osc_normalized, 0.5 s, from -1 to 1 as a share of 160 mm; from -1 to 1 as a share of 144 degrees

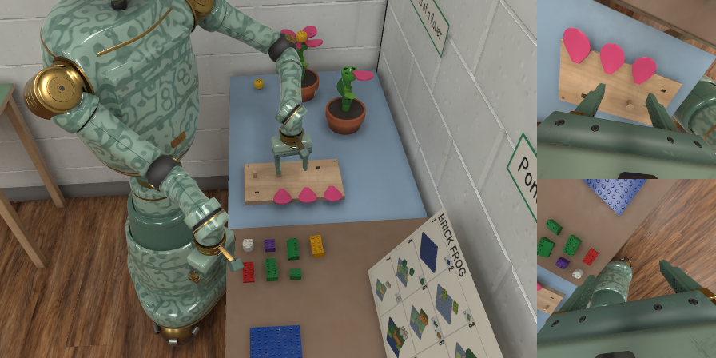R 477 -268 926, -5 0 -100, 0 -100 0, 110. L 409 191 845, 1 0 -100, -74 -68 -1, 72. Base. Camera 949 -703 1896, -40 56 -72, 84 55 -3

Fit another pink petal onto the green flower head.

[0.000, 0.000, 0.000, 0.000, 0.000, 0.000, -1.00, -0.025, -0.261, -0.309, 0.003, 0.001, -0.031, -0.31, 0.000, 0.000, 0.000]
